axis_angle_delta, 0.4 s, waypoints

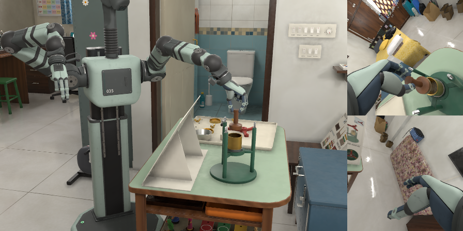R 443 -289 342, 1 1 -100, 100 -9 1, 74, tips 13 -4 105, 20 83 105, 5 83 105, -8 34 55. L 670 325 273, -1 0 -100, -53 -85 0, 17, tips 13 -24 104, 20 -53 105, 5 -54 105, -9 -36 47. Base. Camera 1882 -469 678, -88 38 -29, 40 92 0

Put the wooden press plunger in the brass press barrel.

right position: 0.0 0.0 0.0
left position: 0.4 -0.6 -1.5; rotation: -0.66 -0.04 -0.75 0.7; gripper: 0.2; thumb: 0.2 -1.6 -0.5; index: -0.1 0.8 -0.2; middle: 0.0 0.8 -0.3; ring: 0.0 0.0 0.1
base: 0.0 0.0 0.0
